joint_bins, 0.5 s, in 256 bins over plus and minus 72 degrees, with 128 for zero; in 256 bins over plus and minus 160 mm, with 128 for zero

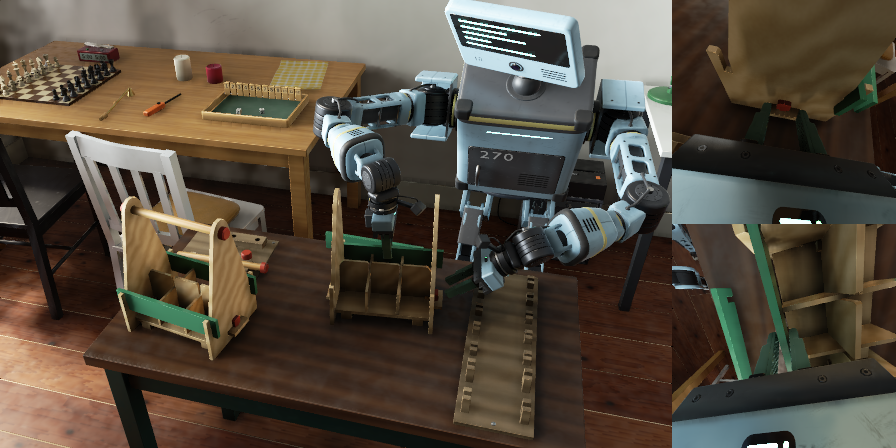R joints 135 47 -101 91 -77 84 -55, 568 -266 98, -1 10 -100, 99 12 1, 16. L joints 113 12 -85 67 -68 45 -43, 628 -102 70, 10 -79 -61, -99 -12 0, 36. Torso joints 316. Base. Camera 1781 -14 1010, -79 -25 -56, -28 96 -2

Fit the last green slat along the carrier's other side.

131 129 130 128 130 133 129 61 128 128 128 128 128 128 128 84 128 128 128 128
